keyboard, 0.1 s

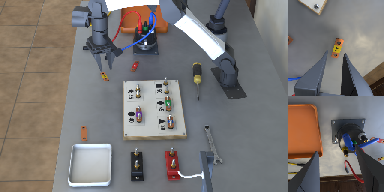R 37 875 1715, -6 100 -6, 22 -5 -97, 75. L -134 988 1445, -1 100 1, -91 0 -41, 33. Camera 1033, 0 61 79, 100 0 0

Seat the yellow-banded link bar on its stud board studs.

L> a2 f5 w2 e1
